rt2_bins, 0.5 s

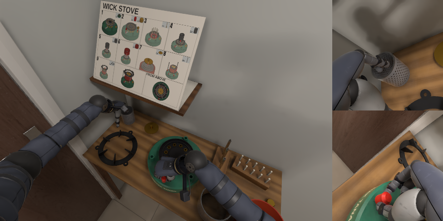R 380 67 93, 7 0 -100, 5 100 1, 4, tips 18 34 124, 15 61 125, 7 45 62, -10 43 55, -22 42 50. L 643 347 132, 0 0 -100, -100 4 0, 94, tips 15 8 124, 24 -102 126, 6 -102 126, -10 -40 66, -22 -39 60. Base. Camera 128 14 771, 68 12 -72, 18 -98 0

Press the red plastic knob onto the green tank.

0 127 128 127 129 125 128 255 127 128 128 128 128 128 128 128 128 128 128 128 128 128 128 128 128 128 128 128 128 5 128 128 128 128 128 128 128 128 128 128 128 128 128 128 128 128 128 128
